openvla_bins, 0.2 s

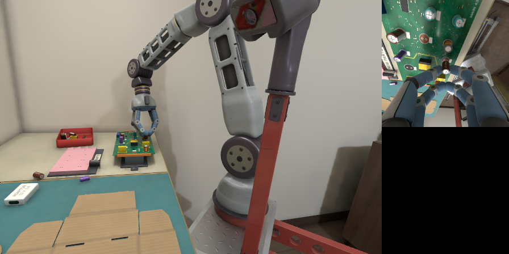R -171 22 792, 12 99 -7, 86 -7 50, 9, tips 18 -11 147, 18 14 146, -18 5 144, -18 -5 144. Base. Camera 1129, 8 -96 -26

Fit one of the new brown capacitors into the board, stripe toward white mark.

127 133 129 129 127 128 0 128 128 128 128 128 128 128 128 128 128 128 128 128 128 128
